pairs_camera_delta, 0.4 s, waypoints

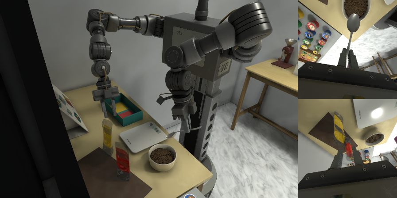R -176 70 975, 19 98 11, 90 -21 39, 30. L 151 115 841, 22 88 42, 49 -47 74, 8. Base. Camera 808, 3 -84 -54

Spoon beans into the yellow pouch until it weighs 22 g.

R: position x=-1 y=+50 z=+32 rotation rx=-0.1 ry=-0.5 rz=-0.2 | L: position x=+0 y=+0 z=+0 grip=-8 | base forward=+0 left=+0 turn_left=+0.0
